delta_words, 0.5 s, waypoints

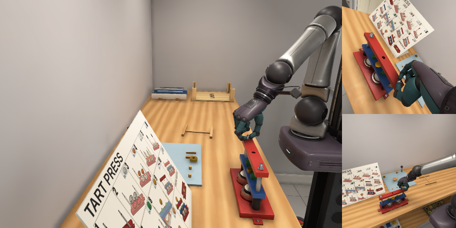R 248 352 765, 0 100 0, -92 0 -40, 4, tips 17 33 106, 18 59 108, 6 45 64, -10 43 57, -22 41 52. Base. Camera 488, 0 32 95, 100 0 0

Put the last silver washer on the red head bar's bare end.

R right 1 up 14 near 1 open 9t500493501i499508500m500500503r500500501l500500501 B500500500
